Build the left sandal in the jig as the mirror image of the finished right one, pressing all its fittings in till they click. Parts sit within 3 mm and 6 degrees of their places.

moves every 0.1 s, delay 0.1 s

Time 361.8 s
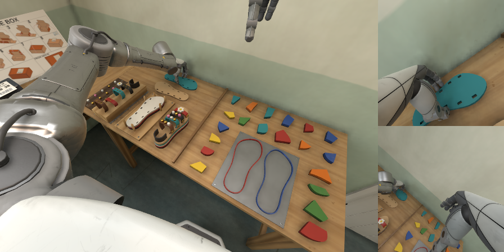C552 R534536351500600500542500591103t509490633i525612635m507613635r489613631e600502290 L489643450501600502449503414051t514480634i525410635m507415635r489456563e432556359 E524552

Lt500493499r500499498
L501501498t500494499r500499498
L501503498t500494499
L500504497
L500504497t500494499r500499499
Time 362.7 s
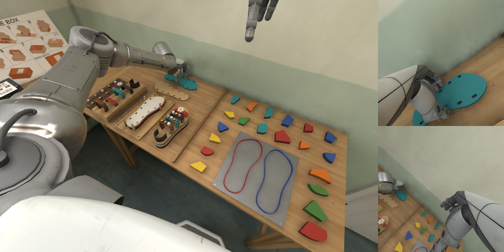C552 R534536351500600500542500591103t509490633i525612635m507613635r489613631e600502290 L489643451501600502449503414050t514479633i525411635m507414635r489454560e432556359 E524552

L501497498t497517500i500489500m500486500r500503507
L501496498t497520500i500488500m500483500r500501506
L500495497t497517499r500501506
L500494497t499508500r500500505
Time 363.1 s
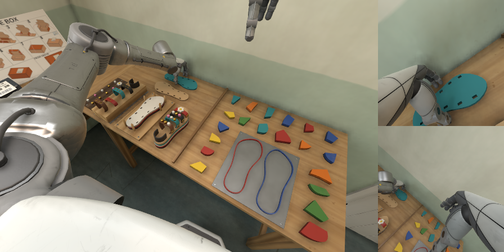C552 R534536351500600500542500591103t509490633i525612635m507613635r489613631e600502289 L489642450501600502449502414083t511498634i525398636m507399635r489456568e432554359 E524552

L501492497500501500500
L502490498
L502488498500501500500
L501489498
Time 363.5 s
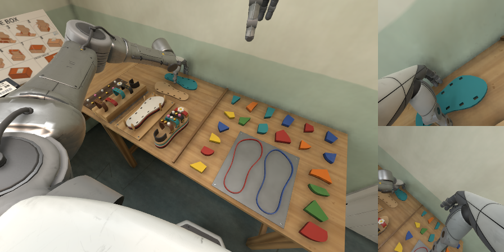C552 R534536351500600500542500591103t509490633i525612635m507613635r489613631e600502289 L489639450501600502448502415087t510501634i525397636m507397635r489456571e431552359 E524552

L501492498500501500500
hold
hold
L500499497
